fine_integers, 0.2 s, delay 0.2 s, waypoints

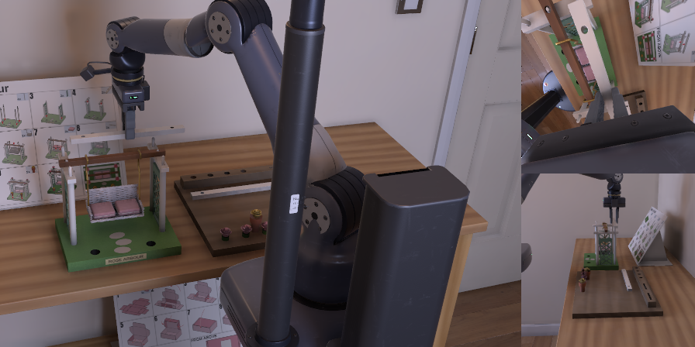R 577 255 240, 0 -1 -100, 100 1 0, 17. Base. Camera -956 584 1021, 80 -34 -49, -35 -93 8
57706,25535,23982,22069,22322,-110,1711,0,0,0

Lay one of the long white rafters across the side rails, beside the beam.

57663,28708,23812,22068,22333,-65,1233,16,-10,4
